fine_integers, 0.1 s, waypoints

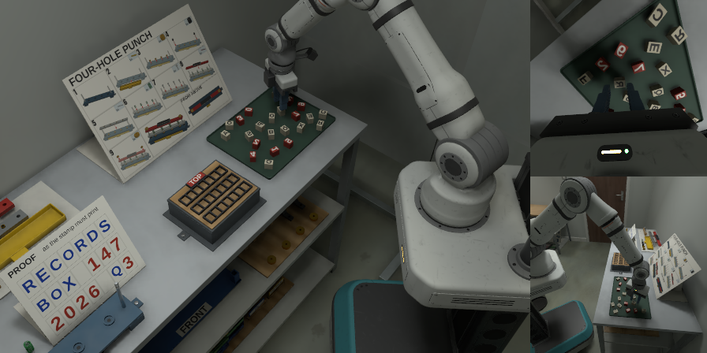R 456 -414 809, -1 -1 -100, -46 89 -1, 30. Base. Camera 439 863 1948, 3 -66 -75, -100 -5 1
45580,-41409,80868,7394,-30451,133,2966,0,0,0

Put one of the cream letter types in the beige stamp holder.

45191,-41328,79313,7345,-30499,130,2966,-81,0,1
